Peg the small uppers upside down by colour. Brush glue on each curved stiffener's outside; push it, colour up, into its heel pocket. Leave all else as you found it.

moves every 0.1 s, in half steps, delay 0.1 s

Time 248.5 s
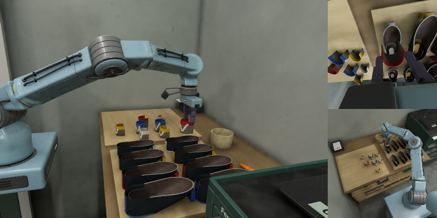C516 R524566457499600500535501406047e459505413

R505500380500508500500e481490425
R507500380500506500500e479494429
R505502384500506500500e479498437
R505504386e481502441
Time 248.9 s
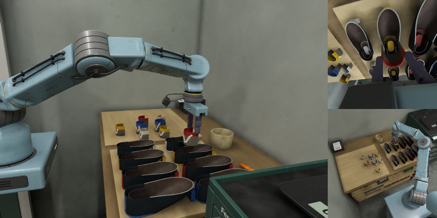C516 R526566428500600501530501405047e454503392

R504508398498504500500e484506449
R504512416
R502512446
R501508468
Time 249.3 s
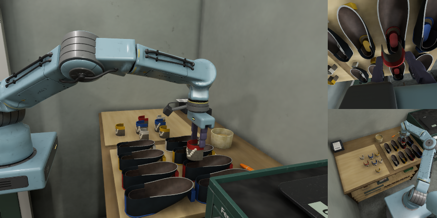C516 R526568409500600500528500404047e451504383

R501504486500500500500
hold
hold
hold
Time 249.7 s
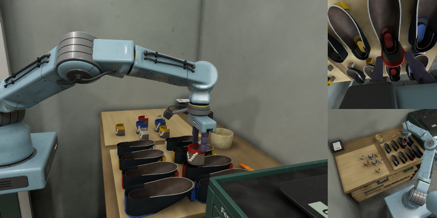C516 R526569408500600500528500404047e450504382

hold
R496502500
R492502498500502502500
R492504496
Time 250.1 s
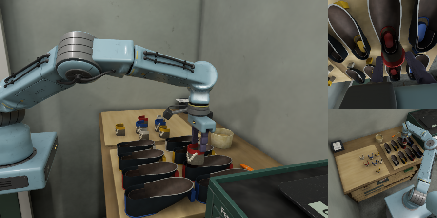C516 R526569408499600500528500404047e450504382

R492508496498500502500
R494514498
R496518500
R498520498
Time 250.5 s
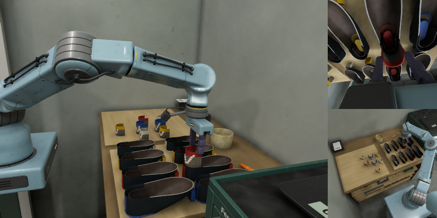C516 R524572407498600499527500404047e450505381

R498522498
R498522500
R500524500
R500524500
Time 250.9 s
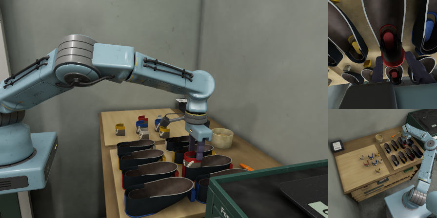C516 R524576407498600499527500404047e450506380

R500522500
R500516500
R500512500e502512492
hold
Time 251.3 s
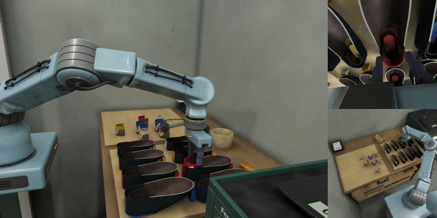C516 R524580407498600499527500404047e451508380

hold
hold
R500500500
hold
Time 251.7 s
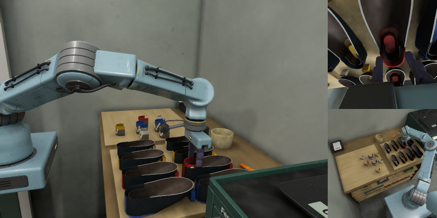C516 R524581407498600499527500404047e451509379

hold
R500500500500500500513
R500498500
R500498502
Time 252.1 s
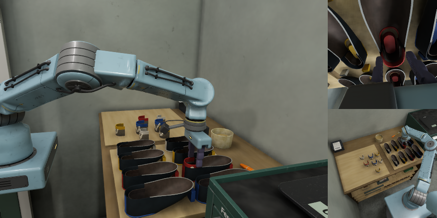C516 R524581407498600499527500404059e451509379

R500498502
R500498502
hold
hold
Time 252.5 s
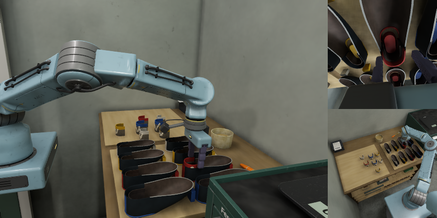C516 R524580407498600499527500404060e451509379

hold
R498490504
R496480508
R498470506
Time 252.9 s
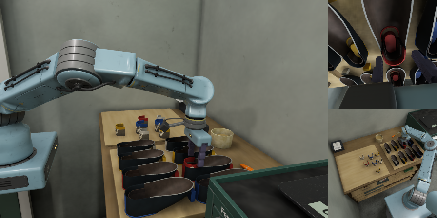C516 R524578408498600499527500404060e451508380

R500470504500500500491
R497480518
R490494542500498500500
R483504573500496500500e507494524
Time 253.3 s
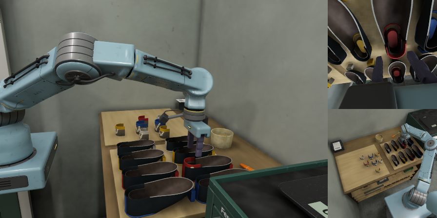C516 R523574411498600499527500404051e450505381

R478504599500494500500e511496532
R475504615500492498500e516494543
R471504621500492498500e518494553
R471504625500492500500e519498559
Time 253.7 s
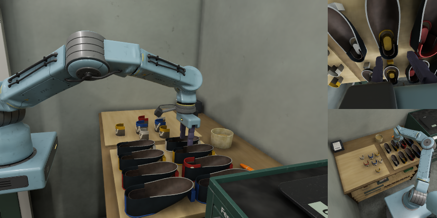C516 R518575433499600499532500405051e453504388

R471502625502490500500e521500565
R471502623502490500500e519502569
R471500623500490500500e519506575
R471502625500490500500
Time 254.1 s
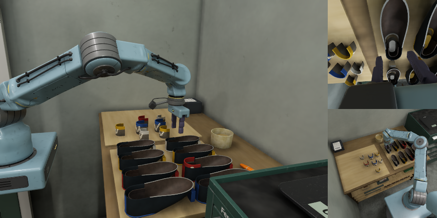C516 R512575461499600500539500408051e457503402

R473502623502492500500
R473500623502492500500e512512588
R471498625500490500500e508516592
R471500625500490498500e504518598
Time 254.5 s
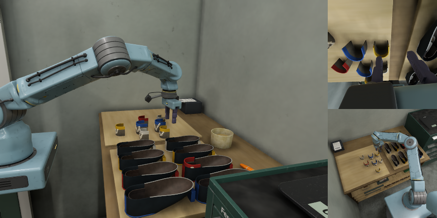C516 R506575488499600500545501411051e460505421

R473500625500492498500e496520600
R473500621502494500500e492522602
R473504617502494500500e488526601
R475508607500494500500e484532595
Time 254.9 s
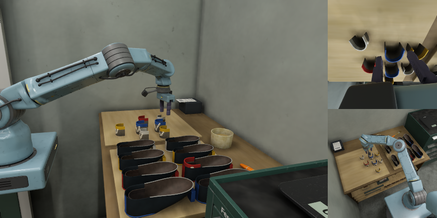C516 R499575518499600500551501414051e459511449

R480512591500496500500
R487514561
R491510534
R497506516
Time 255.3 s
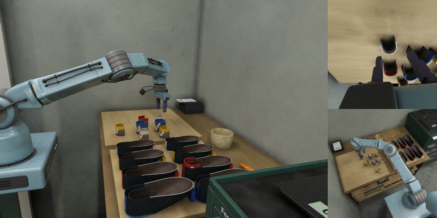C516 R496578532499600500552500415051e456516461

hold
hold
hold
hold
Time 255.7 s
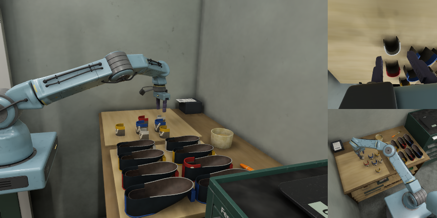C516 R495578534499600500552500415051e456517463

R504520498500496500500
R506538498500494500500
R508540496500496500500
R508528494
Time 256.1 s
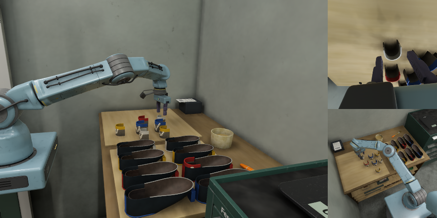C516 R496584533499600500555501416051e457519463

hold
R502506498
hold
R500500500500498500484
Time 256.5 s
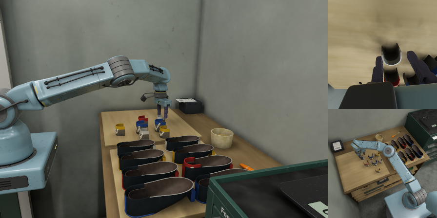C516 R497586532499600500555500416051e457521463

hold
hold
hold
hold
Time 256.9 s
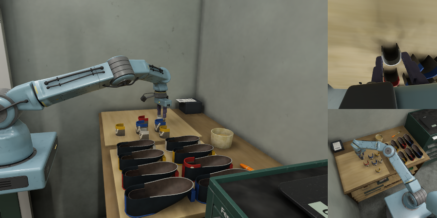C516 R497586533499600500555500417039e457521463

R500500500500502500494
hold
hold
R500486500
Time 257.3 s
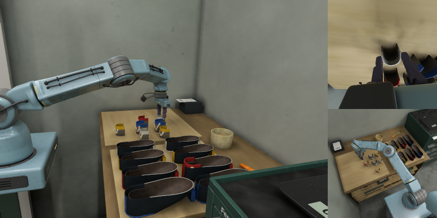C516 R497586533499600500555500416039e457521463

R500470500
R500448500
R500434498e490470496
R503430484
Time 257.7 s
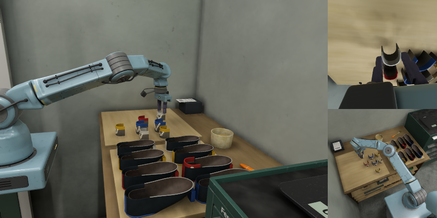C516 R497576532500600500555500416039e456516463

R508440464500502500500
R513460433500506500500
R518478407500510500500
R523494389500512500500e518472397
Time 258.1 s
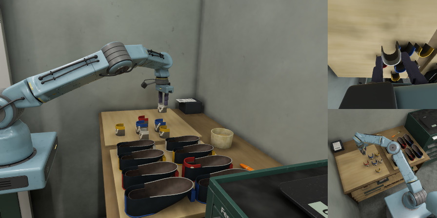C516 R499567522500600500552500415039e456509455

R523500383500514502500e513478393
R523502379500516502500e507478396
R523500381500516500500e500480400
R523500381500516500500e494482406
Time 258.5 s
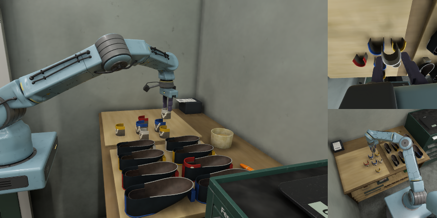C516 R505567493500600501541501409039e458502427

R523502379500516502500e490484410
R523502381500514502500e488490414
R521506389498512500500e489496422
R518516405498510500500
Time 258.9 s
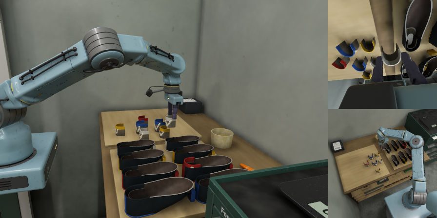C516 R510567467499600501531501405039e456500408

R515522423500506500500
R510522450
R507516470
R503510488
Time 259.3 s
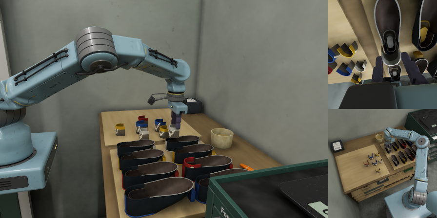C516 R512571455499600501528501404039e455500401

hold
hold
hold
hold
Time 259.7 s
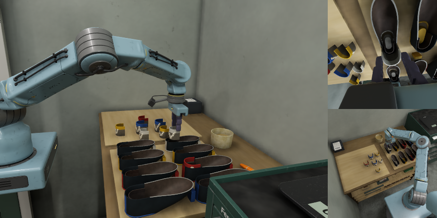C516 R512572454499600501528501404039e455501400

R496502498500502500500
R494504498
R492508498500502500500
R494512498
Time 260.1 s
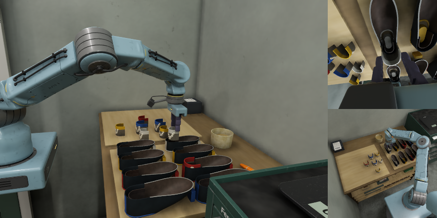C516 R511573454499600501527501404039e455501399

R496516496
R496518498
R496522500
R498524500
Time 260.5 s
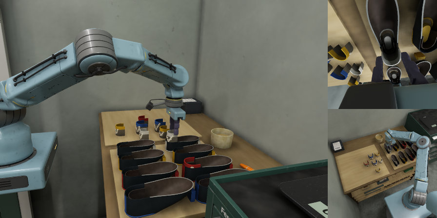C516 R510577453499600501527501404039e455502398

R498524500e508518496
R500522500
R500518500
R500514500
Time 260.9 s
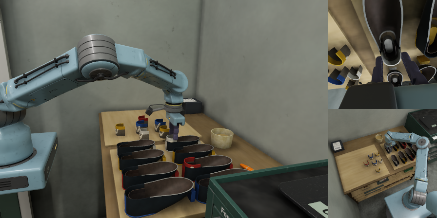C516 R510582453499600501527501404039e457505398

hold
hold
R500502500
hold
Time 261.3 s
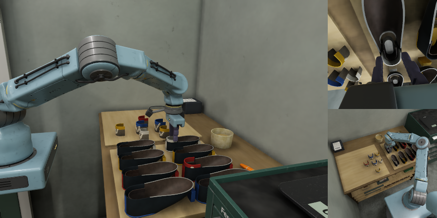C516 R510583453499600501527501404039e457506398

hold
R500502500500500500512
R500500500
R500498502
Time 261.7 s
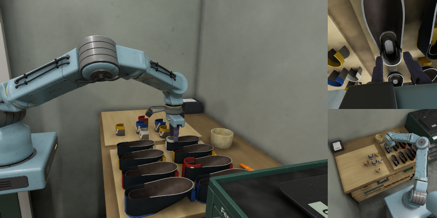C516 R510583453499600501527501404048e457506398

hold
R498498502
hold
hold
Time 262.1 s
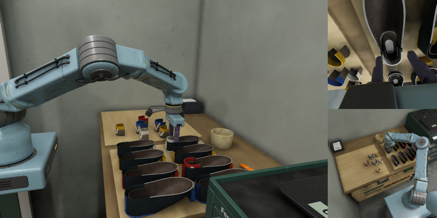C516 R510582454499600501527501404052e457505398

hold
R500490504
R498478508
R498470506
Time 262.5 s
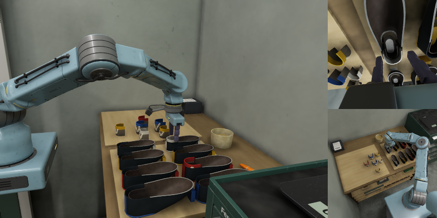C516 R510580455499600501527501404052e456504399

R500468504500500500504
R497478516
R493492534e507500522
R489500561e514506537
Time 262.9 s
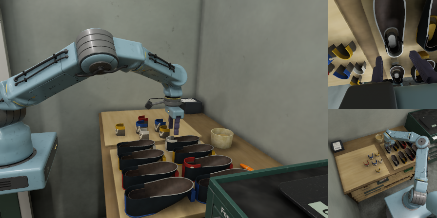C516 R509575459499600501527501404056e456502401

R484500585e516508557
R480500601498498500500e515508569
R480502603e513510575
R484506591500498498500e511512568
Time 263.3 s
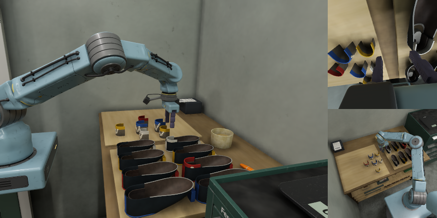C516 R505575479499600500528500404056e459503416

R485510577e508514556
R490510552
R493508530
R497504512
